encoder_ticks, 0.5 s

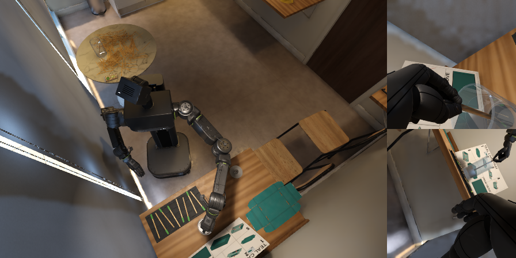R joints -45 24 0 135 -134 34 124, 301 -171 797, 45 4 -89, 56 77 32, 81, tips 13 -10 103, 18 89 104, 3 90 105, -11 90 102, -24 88 86. L joints 79 39 -67 65 79 -56 -19, 704 240 1032, 20 7 -98, -78 61 -12, 0, tips 13 -36 104, 19 -46 105, 6 -49 106, -8 -34 50, -17 -31 47. Torso joints 725. Base. Camera 676 181 2205, -42 5 -91, 13 99 0
1541,2326,2050,3588,522,2439,3457,81,13,-10,103,18,89,104,3,90,105,-11,90,102,-24,88,86,2950,2491,1288,2784,2941,1406,1833,0,13,-36,104,19,-46,105,6,-49,106,-8,-34,50,-17,-31,47,725,0,0,2048

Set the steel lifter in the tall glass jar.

1541,2326,2050,3588,522,2438,3457,81,13,-10,103,18,89,104,3,90,105,-11,90,102,-24,88,86,2922,2491,1288,2782,2934,1433,1828,0,13,-39,103,19,-45,105,6,-46,105,-8,-34,50,-17,-31,47,725,0,0,2048
